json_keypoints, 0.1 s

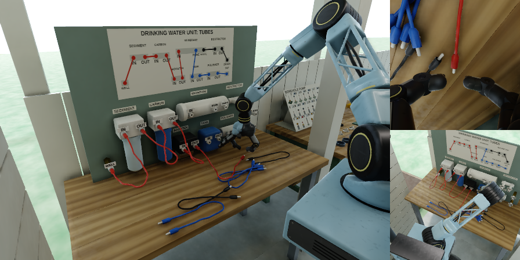R 663 -252 55, 4 -11 -99, 94 35 0, 26, tips 0 -26 158, 30 125 157, 0 24 160, -30 125 157. Base. Camera 8 627 636, 71 -58 -39, -64 -76 -3
{"arm": {"points": [658.2, -238.7, 174.6, 641.7, -259.9, 55.4, 684.9, -243.7, 55.5], "thumb": [0.0, -25.8, 157.8], "index": [30.3, 124.9, 156.9], "middle": [0.0, 23.6, 159.9], "ring": [-30.3, 125.0, 156.7]}, "base": [0.0, 0.0, 0.000]}

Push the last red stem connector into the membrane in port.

{"arm": {"points": [655.7, -233.2, 164.5, 642.1, -256.4, 45.3, 682.7, -234.7, 45.4], "thumb": [0.0, -25.8, 158.0], "index": [30.3, 124.4, 156.4], "middle": [0.0, 24.0, 160.5], "ring": [-30.3, 125.5, 156.2]}}
